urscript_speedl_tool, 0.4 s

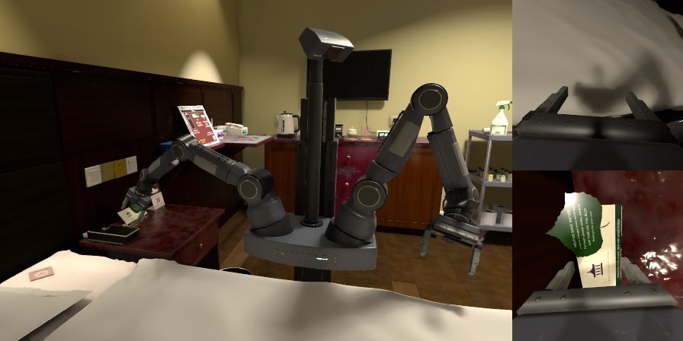R -616 522 1476, -51 85 15, 81 53 -24, 89. L 521 426 796, -48 63 -61, -87 -26 42, 110. Base. Camera 559, 0 21 98, 100 1 0

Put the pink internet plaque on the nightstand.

speedl(in_tool([-0.035, 0.000, -0.158, -0.01, -0.05, -0.19]), a=5) # right
rq_move(26) # right
speedl(in_tool([0.000, 0.000, 0.000, 0.00, 0.00, 0.00]), a=5) # left
rq_move(0) # left
set_base([0.000, 0.000, 0.000])
